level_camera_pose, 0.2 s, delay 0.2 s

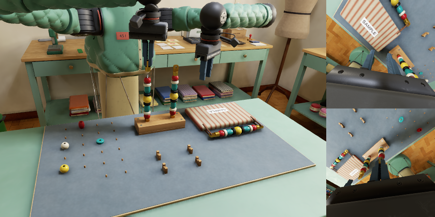R -39 231 739, 0 100 0, -99 0 13, 4. L 170 306 837, 0 100 0, -59 0 -81, 34. Camera 500, 2 48 88, 100 -4 0
R490558435500600500401500513004 L543576459500600500441500419034

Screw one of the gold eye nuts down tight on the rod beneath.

R490558436500600500401500514000
